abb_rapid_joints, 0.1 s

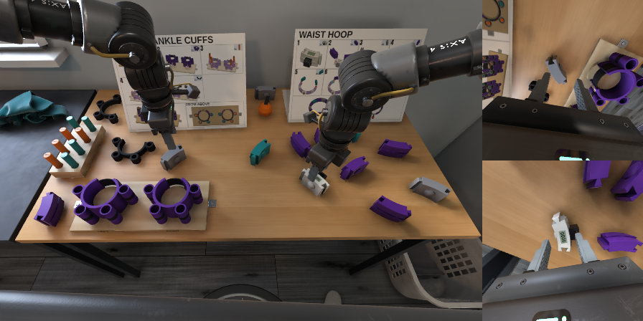R joints 106 24 -126 112 -58 3 -51, 479 -196 81, 0 0 -100, 72 -70 0, 48. L joints 110 23 -124 99 -61 14 -96, 542 211 130, 0 0 -100, -98 -17 0, 47. Torso joints 685. Head 2 54. Camera 123 3 611, 59 2 -81, 4 -100 0
T_ROB_R: MoveAbsJ [105.5,23.5,-125.5,111.7,-58.0,3.0,-51.2], vmax, fine, tool0;
T_ROB_R: g_MoveTo 47.9;
T_ROB_L: MoveAbsJ [109.6,23.2,-124.2,99.2,-61.5,13.6,-96.0], vmax, fine, tool0;
T_ROB_L: g_MoveTo 47.4;
Set_torso [684.5];
Set_head [2.1,54.1];

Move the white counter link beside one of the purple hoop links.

T_ROB_R: MoveAbsJ [105.0,23.4,-125.6,111.4,-57.9,2.6,-51.3], vmax, fine, tool0;
